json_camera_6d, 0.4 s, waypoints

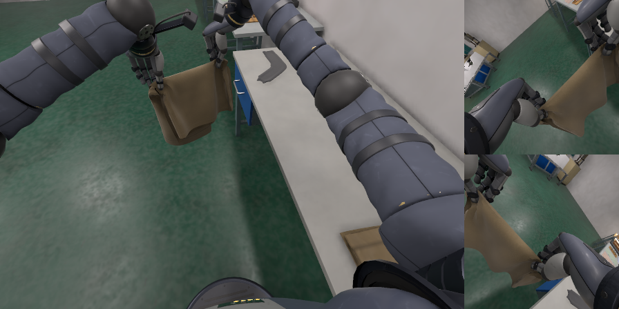R -48 -291 628, -1 60 80, -81 -48 34, 0, tips 24 35 124, 21 52 126, 4 46 125, -13 47 122, -28 49 109. L -197 -200 553, -1 59 81, 40 74 -54, 1, tips 12 -34 124, 21 -49 125, 3 -50 127, -13 -48 123, -27 -49 110. Base. Head -12 52. Camera 1454, 0 -62 -79
{"right": {"position": [-0.048, -0.291, 0.628], "rotation": [-0.587, 0.641, -0.494, -0.809, -0.475, 0.345], "gripper": 0.000, "thumb": [0.024, 0.035, 0.124], "index": [0.021, 0.052, 0.126], "middle": [0.004, 0.046, 0.125], "ring": [-0.013, 0.047, 0.122], "little": [-0.028, 0.049, 0.109]}, "left": {"position": [-0.197, -0.200, 0.553], "rotation": [0.915, -0.320, 0.247, 0.404, 0.739, -0.539], "gripper": 0.001, "thumb": [0.012, -0.034, 0.124], "index": [0.021, -0.049, 0.125], "middle": [0.003, -0.050, 0.127], "ring": [-0.013, -0.048, 0.123], "little": [-0.027, -0.049, 0.110]}, "base": [0.000, 0.000, 0.000], "head": [-0.209, 0.907]}

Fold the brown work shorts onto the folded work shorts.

{"right": {"position": [-0.047, -0.291, 0.627], "rotation": [-0.587, 0.642, -0.493, -0.809, -0.476, 0.345], "gripper": 0.000, "thumb": [0.022, 0.078, 0.099], "index": [0.018, 0.024, 0.111], "middle": [0.006, 0.034, 0.117], "ring": [-0.013, 0.048, 0.122], "little": [-0.028, 0.049, 0.109]}, "left": {"position": [-0.197, -0.199, 0.552], "rotation": [0.915, -0.320, 0.247, 0.404, 0.739, -0.539], "gripper": 0.000, "thumb": [0.022, -0.080, 0.098], "index": [0.018, -0.023, 0.111], "middle": [0.006, -0.034, 0.118], "ring": [-0.012, -0.047, 0.122], "little": [-0.028, -0.050, 0.109]}, "base": [-0.131, 0.000, 0.001], "head": [-0.207, 0.906]}
